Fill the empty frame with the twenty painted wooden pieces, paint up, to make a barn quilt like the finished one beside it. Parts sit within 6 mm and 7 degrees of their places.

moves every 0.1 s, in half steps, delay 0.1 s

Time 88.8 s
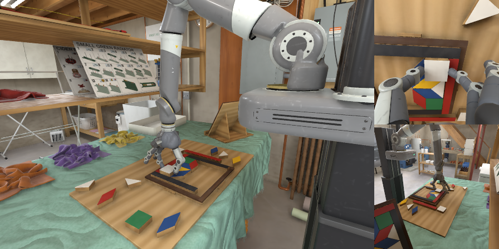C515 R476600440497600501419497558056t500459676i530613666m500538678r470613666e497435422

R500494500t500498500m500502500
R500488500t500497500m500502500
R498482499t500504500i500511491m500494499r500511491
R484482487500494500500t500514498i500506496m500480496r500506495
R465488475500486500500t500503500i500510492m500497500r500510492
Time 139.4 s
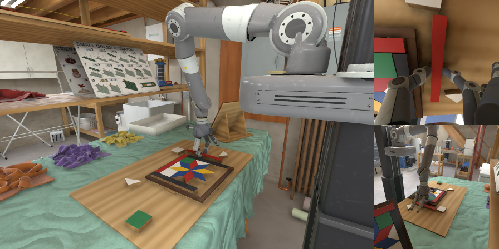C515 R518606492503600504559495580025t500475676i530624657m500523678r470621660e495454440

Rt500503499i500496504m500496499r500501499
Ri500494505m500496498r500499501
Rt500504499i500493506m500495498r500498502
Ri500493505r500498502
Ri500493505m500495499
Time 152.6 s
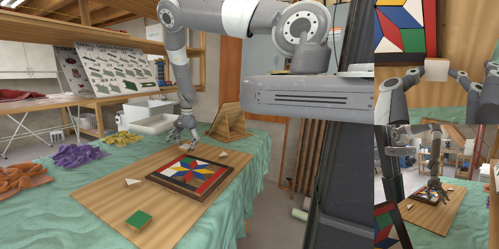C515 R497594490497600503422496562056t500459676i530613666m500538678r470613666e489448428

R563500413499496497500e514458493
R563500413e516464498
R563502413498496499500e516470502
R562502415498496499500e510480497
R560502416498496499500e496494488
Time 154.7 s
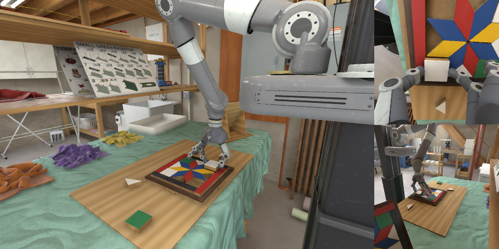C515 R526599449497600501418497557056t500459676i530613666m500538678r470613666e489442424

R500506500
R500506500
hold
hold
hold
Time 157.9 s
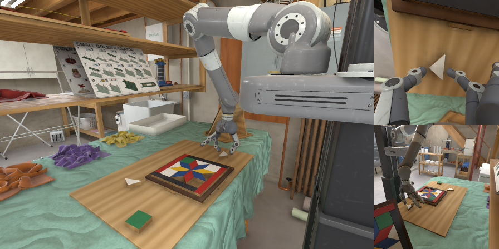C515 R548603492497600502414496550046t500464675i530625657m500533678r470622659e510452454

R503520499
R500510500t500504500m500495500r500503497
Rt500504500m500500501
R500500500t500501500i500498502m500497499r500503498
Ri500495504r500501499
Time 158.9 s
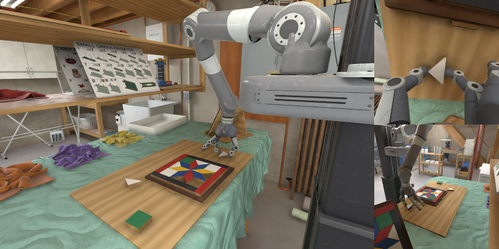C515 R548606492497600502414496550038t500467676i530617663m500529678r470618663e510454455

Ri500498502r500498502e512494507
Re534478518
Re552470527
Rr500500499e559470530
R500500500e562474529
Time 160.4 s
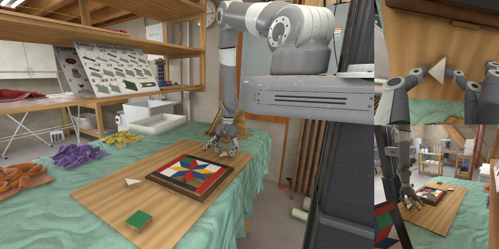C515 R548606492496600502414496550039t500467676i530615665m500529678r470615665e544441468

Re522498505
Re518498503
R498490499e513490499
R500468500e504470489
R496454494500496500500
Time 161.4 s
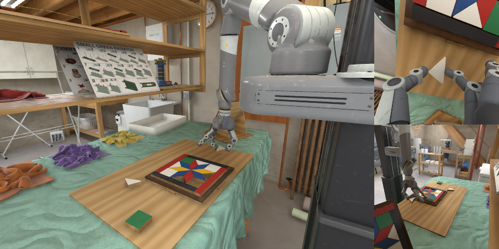C515 R541594484496600502406495533039t500467676i530615665m500529678r470615665e547429463

R449500445500462500500
R449502445500464500500
R449500445500464500500
R449500445500464500500
R449500445500464500500
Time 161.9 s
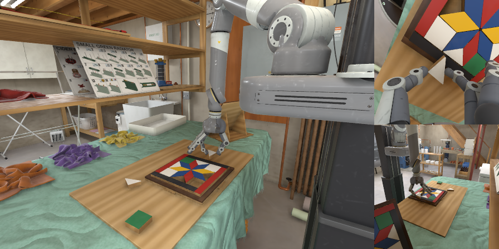C515 R525594467496600500400496495039t500467676i530615665m500529678r470615665e537427458

R449500445500464500500
R449500445500464500500
R449500445498464499500
R448498447500464500500
R449498445500464500500
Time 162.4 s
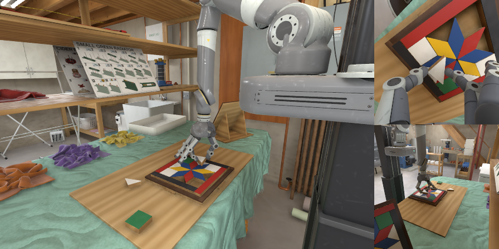C515 R511594451496600499408496460039t500467676i530615665m500529678r470615665e522426450

R449500445500464500500
R449500445500464500500
R449500445500464500500
R449502445499464502500
R454504449499466502500
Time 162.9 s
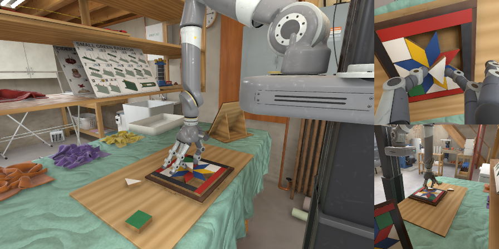C515 R498594437497600498426496433039t500467676i530615665m500529678r470615665e510426440

R461504458500472500500
R470504468500478500500
R480506479500486500500
R491508490500494500500
R497510497
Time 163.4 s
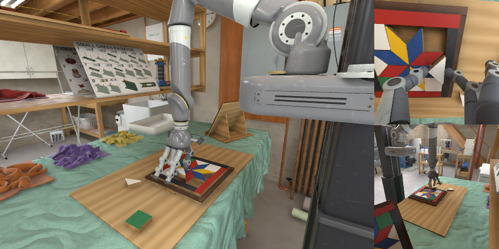C515 R489595428498600497442496419039t500467676i530615665m500529678r470615665e500428430

R500510500
R500508500
R500504500
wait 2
R502502501
R503504499
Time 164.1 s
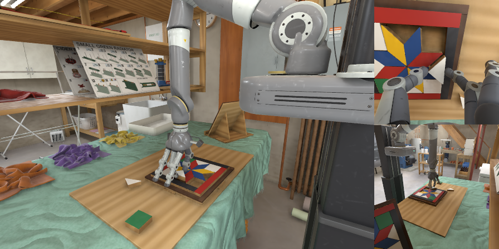C515 R489597428498600497442496419039t500467676i530615665m500529678r470615665e499430430

R501508498500502500500
R501508498
R500508500
R500506500
hold
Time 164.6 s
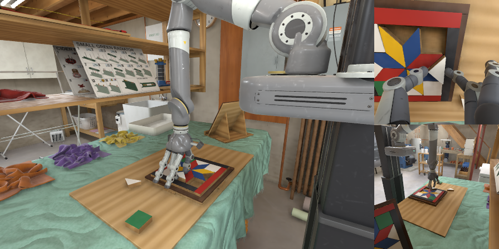C515 R490599427498600497441496419039t500467676i530615665m500529678r470615665e499432431

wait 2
Rm500499500r500503498
R500498500t500499500m500499500r500501500
R500496500t500498500m500502500
R500494500m500502500r500499501
R500488500t500498500
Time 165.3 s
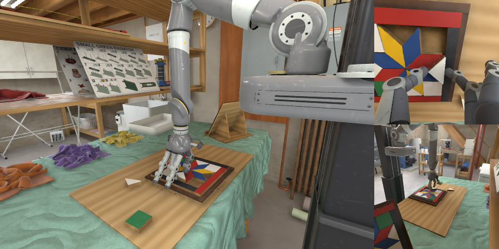C515 R490599427497600497441496419040t500466676i530615665m500530678r470615665e499432431

R497482497t500496500i500503498m500505500r500503497
R489484480500498500500t500490500i500506495m500512500r500507495
R478488459i500507494r500508493
R462492433500496500500r500507494
R451496413500496500500i500505496r500505496
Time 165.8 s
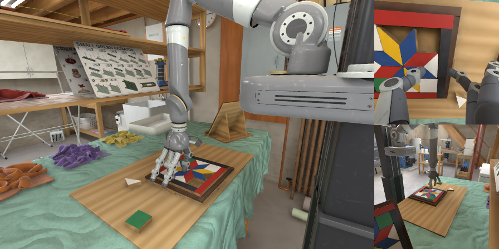C515 R486595421497600497442496419060t500458676i530619662m500541678r470621660e495428422

R447498407501496498500
R449500408501496498500i500505496
R449500408500494500500
R448500406
R447502407500496500500
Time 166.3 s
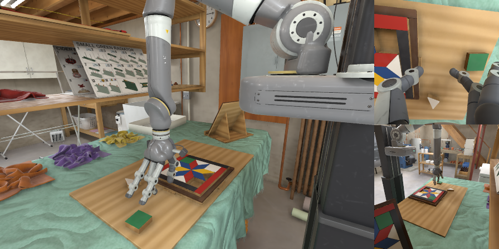C515 R473595398498600497445497416063t500456676i530624658m500543678r470625657e487428400

R450506409500494500500i500502498
R457508420
R465512438500496500500e493518426
R475514460
R486514475
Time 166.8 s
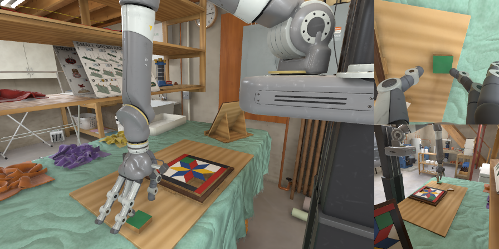C515 R460597375499600497449497414063t500456676i530623659m500543678r470625657e483432374

R493512491
R498512499
hold
hold
hold
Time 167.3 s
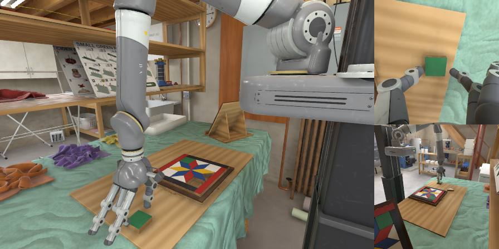C515 R458600372499600497449497414063t500456676i530623659m500543678r470625657e482435370

hold
R502514501
R501528503t500504500i500502498m500495500
R501530503t500505500
R500520500m500495500
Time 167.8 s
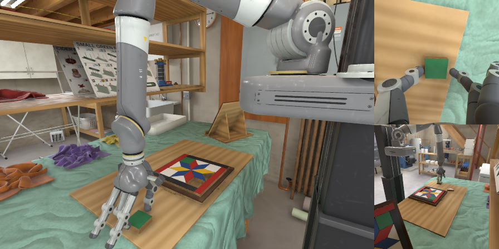C515 R458604372499600497449497414060t500457676i530622659m500541678r470625657e480438372

R502510501t500505500m500495500
Rt500501500m500497499
R500500500t500502500i500500499m500495499r500497502
Ri500498501r500496504
Ri500498502m500496499r500496504
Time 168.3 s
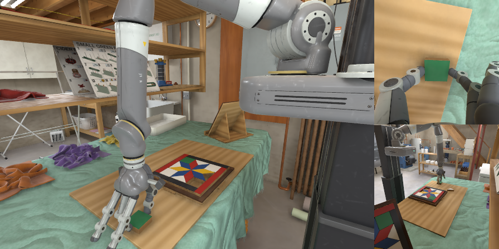C515 R458606372499600497449497414056t500459676i530620661m500538678r470622659e479440372

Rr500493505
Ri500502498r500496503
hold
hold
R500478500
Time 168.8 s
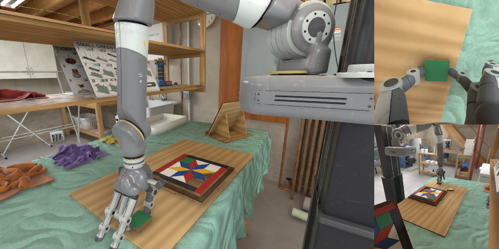C515 R458606372499600497449497414056t500459676i530615665m500538678r470613667e479440372

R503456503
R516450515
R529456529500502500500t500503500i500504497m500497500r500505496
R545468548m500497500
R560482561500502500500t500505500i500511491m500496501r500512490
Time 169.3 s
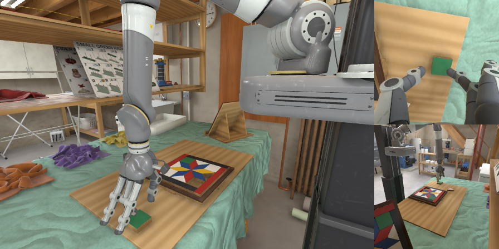C515 R464595379498600497448497414049t500462676i530615665m500534677r470613667e484429379

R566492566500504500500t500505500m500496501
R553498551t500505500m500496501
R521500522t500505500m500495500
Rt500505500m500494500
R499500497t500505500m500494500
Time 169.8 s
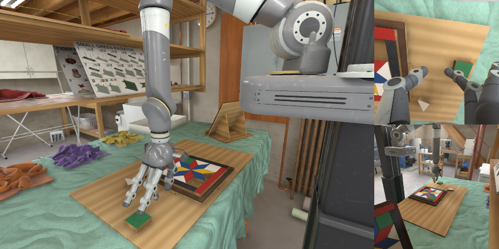C515 R475594389498600497447497415036t500468676i530624657m500528678r470622659e486426393

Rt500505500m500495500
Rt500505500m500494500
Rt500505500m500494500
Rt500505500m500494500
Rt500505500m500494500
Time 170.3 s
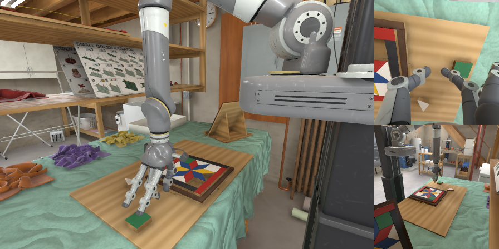C515 R475594388498600498447497415020t500475676i530624657m500519678r470622659e486426392

Rt500505500m500494500
R490502492t500494500m500509500r500503497
R469506470500504500500t500485500m500520500
R449510449500508500500t500477500m500526500
R437516438500510500500
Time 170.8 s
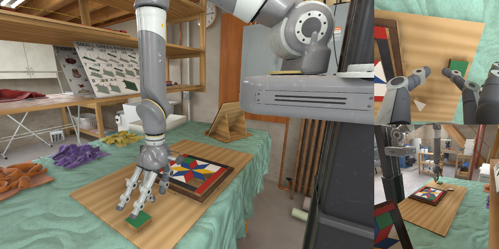C515 R470595384498600497445497417034t500470676i530624657m500528679r470622659e485427389

R438518440500510500500r500504496
R456516461
R477516478500502500500
R492514493
R500510500
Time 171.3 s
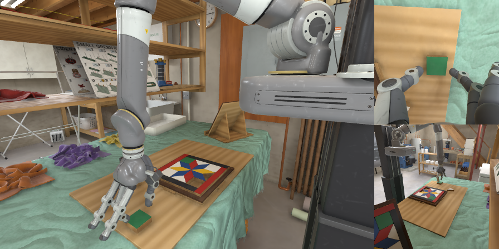C515 R458600373499600498440497420063t500455676i530625657m500542679r470622659e482434371

hold
hold
R500514500
R500528500t500504500m500495500r500503498
R500528500t500505500
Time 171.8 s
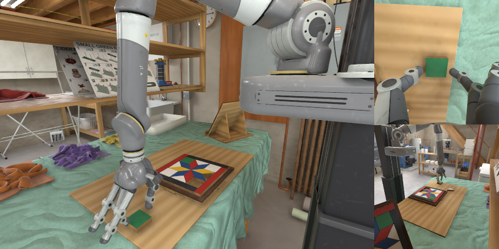C515 R458602373498600498440497420063t500455676i530625657m500542679r470622659e481436372

R499520502499500502500t500505500m500494500
R502510501t500505500m500494500
Rt500501500m500497499
Rt500502500i500498502m500495499r500496503
Ri500496503r500494506
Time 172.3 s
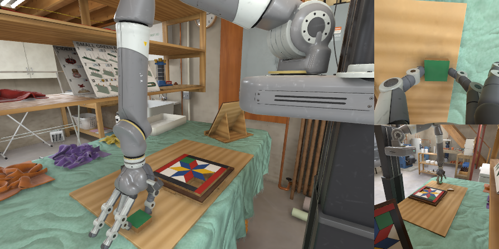C515 R458606373498600497440496420056t500459676i530624657m500538678r470624658e479440374

Ri500495504r500494505
Ri500496503r500494505
Ri500494505r500495504
Ri500494505r500495503
hold
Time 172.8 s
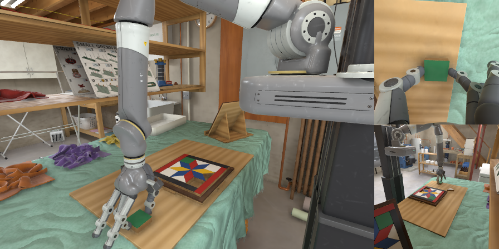C515 R458606373498600497440496420056t500459676i530616664m500538678r470615665e479440374

Ri500498501r500498501
R500496500
R502478501
R503458503i500499500
R516452515
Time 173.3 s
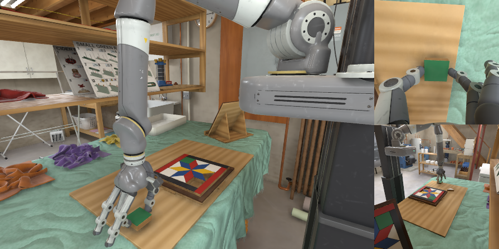C515 R458601373498600497440496420056t500459676i530614666m500538678r470613666e481436374

R529456529
R546468547
R560482561
R566492566
R568498566500498500500
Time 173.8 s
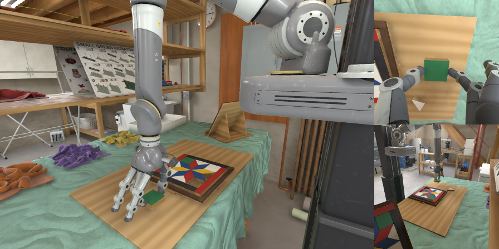C515 R472594386497600497440496420056t500459676i530612666m500538678r470613666e486427390

R566500566
R566500566
R566500566e528500591
R566500566501498498500e533502589
R567500564e537502584
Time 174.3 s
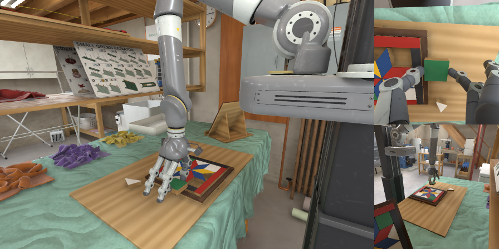C515 R488594403497600497441496419056t500459676i530612666m500538678r470613666e491426411

R563502562e539504578
R556504555e538506567
R547506545e531508551
R531506530e521508534
R517508518e509508521
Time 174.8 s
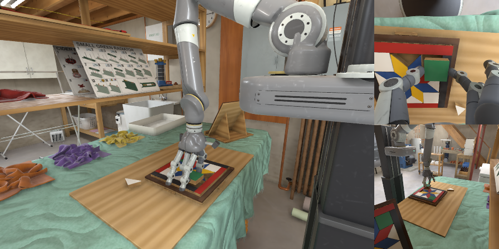C515 R504595418498600497442497419056t500459676i530612666m500538678r470613666e502427431

R508510507e499510508
R502510501e495510502
R498508499e496508500
R500506500e496506500
Re497504501
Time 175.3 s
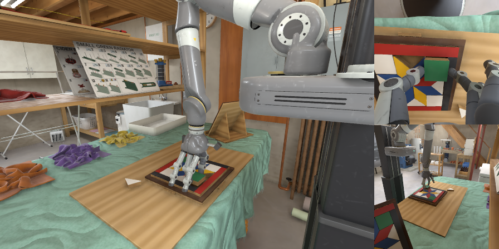C515 R505597419498600498442497419056t500459676i530612666m500538678r470613666e502430435

hold
hold
hold
R498504499500498500500
R498508499
R500506500
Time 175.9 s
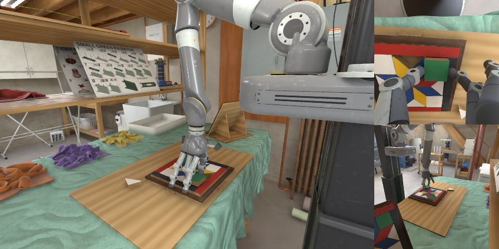C515 R505598419498600498442497418056t500459676i530612666m500538678r470613666e502431435

R500504500
R500504500
R500506500
hold
hold
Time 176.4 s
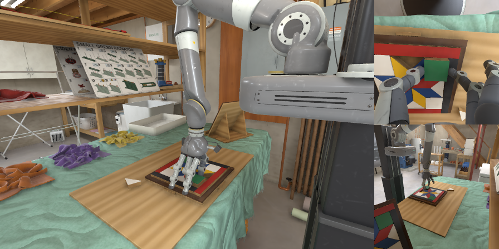C515 R505600419498600498442497418056t500459676i530612666m500538678r470613666e501433435

hold
Rt500501500m500498500
R500498500t500501500m500499500
R500496500t500498500m500502500
R500494500t500497500m500503500
R500488500t500497500m500503500
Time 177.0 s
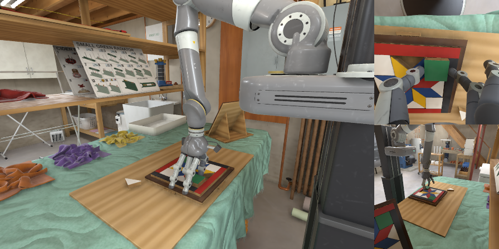C515 R505599419498600498442497418058t500458676i530612666m500539679r470613666e501433435

R498482499t500505499i500512491m500494499r500512491
R480482501498496499500m500494500
R458488502498494499500t500505500
R431494506500490500500t500505500m500497500
R413496508500488500500t500508499i500499501m500487497r500499501
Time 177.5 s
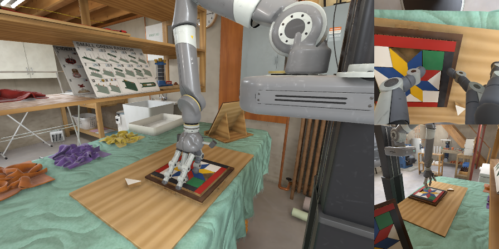C515 R496595420498600497446496416049t500462676i530624657m500534678r470625657e499428429

R405498507500486500500t500503500i500501499m500499500r500500499
R405498507500486500500
R406500508500486500500i500501499m500506501
R405500507499486502500r500505496
R404500509499488502500t500499500r500505496
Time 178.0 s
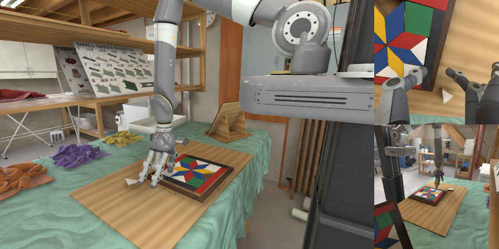C515 R472595421499600496457496410045t500465676i530624657m500533678r470620661e492429418

R406500509500488500500
R406502508500486500500
R407504506501486503500
R420510506501488503500e476536480
R436512504500492500500
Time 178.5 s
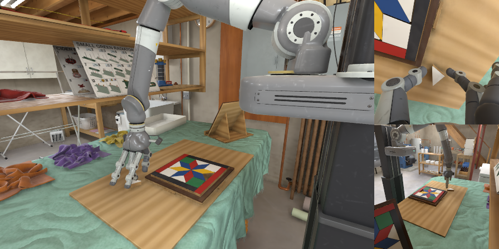C515 R444596424499600496470496405046t500464676i530624657m500534678r470625657e484438410

R456514502500494500500
R475516503
R490514503
R497510501
hold
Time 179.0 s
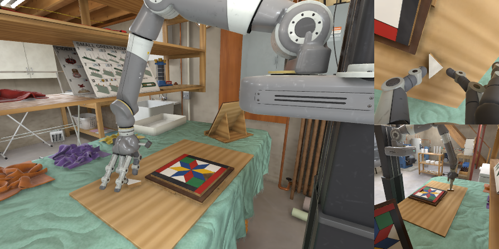C515 R437600424500600496473496404046t500464676i530624657m500534678r470625657e482444409

hold
hold
R502516501
R499530502t500504500m500496500
R499528502t500505500m500495500
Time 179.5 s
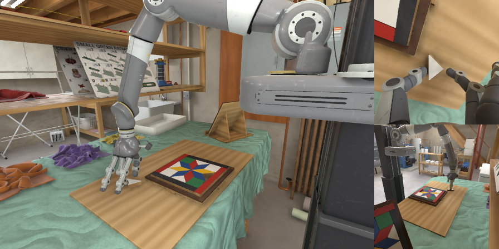C515 R437603424499600496473496404046t500464676i530624657m500534678r470625657e481445409

R500518500m500495500
R501510498t500505500m500495500
Rt500501500m500498500r500499500
Ri500497503m500497499r500497502
R500500500i500495505r500495504
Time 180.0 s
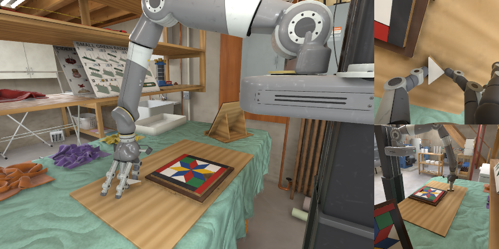C515 R437606424499600496473496404038t500468676i530624657m500530678r470623658e480450410

Ri500494505r500496504
Rt500502499r500496503
Ri500498501r500495504
Ri500497502
hold
hold
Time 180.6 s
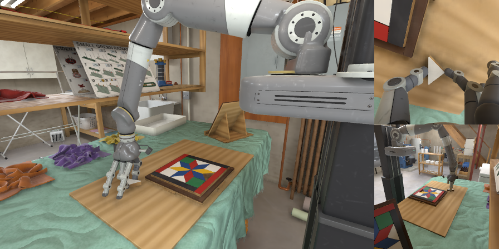C515 R437606424499600496473496404038t500468676i530617663m500529678r470617663e480450410

R500478500
R502456501
R513448501500508500500
R527456502500516500500
R539468505500526500500
